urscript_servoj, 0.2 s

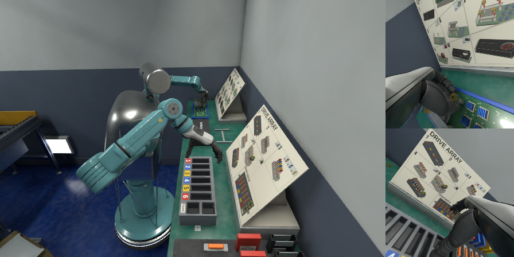R joints 84 119 -22 134 106 -88 47, 339 -419 241, 0 0 -100, 94 -35 0, 96, tips 15 -12 123, 21 106 124, 4 106 125. L joints 125 79 -104 112 59 -85 80, 541 468 66, 0 -1 -100, -69 -72 1, 24, tips 15 -27 124, 24 -66 126, 6 -66 125. Torso joints 137. Base. Camera 221 -966 701, 13 85 -52, 99 -17 -3
servoj([1.4742, 2.0700, -0.3839, 2.3451, 1.8422, -1.5391, 0.8158]) # right
rq_move(0) # right
set_thumb([0.015, -0.012, 0.123]) # right
set_index([0.021, 0.106, 0.124]) # right
set_middle([0.004, 0.106, 0.125]) # right
servoj([2.1889, 1.3813, -1.8210, 1.9584, 1.0235, -1.4768, 1.3992]) # left
rq_move(191) # left
set_thumb([0.015, -0.027, 0.124]) # left
set_index([0.024, -0.066, 0.126]) # left
set_middle([0.006, -0.066, 0.125]) # left
set_torso([0.137])
set_base([0.000, 0.000, 0.0000])

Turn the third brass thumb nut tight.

servoj([1.4735, 2.0746, -0.3770, 2.3419, 1.8487, -1.5395, 0.8124]) # right
servoj([2.2100, 1.1878, -1.8833, 1.8264, 1.0897, -1.7761, 1.9102]) # left
set_index([0.025, -0.066, 0.126]) # left
set_torso([0.135])
